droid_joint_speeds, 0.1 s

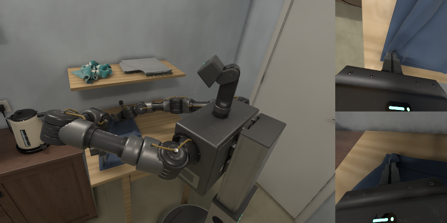R joints 70 -5 -80 46 -20 -44 -89, 801 46 844, 82 13 -56, 15 -99 0, 4. L joints 108 39 -125 111 -63 4 -42, 490 307 844, 1 0 -100, -35 -94 -1, 3. Torso joints 669. Base. Camera -195 595 1623, 56 -63 -54, -72 -69 7

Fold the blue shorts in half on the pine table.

[0.02, 0.11, 0.05, 0.20, -0.08, -0.09, 0.04, 0.98, 0.12, -0.03, 0.07, 0.15, -0.09, 0.06, 0.17, 0.98, 0.001, 0.000, 0.000, 0.00]
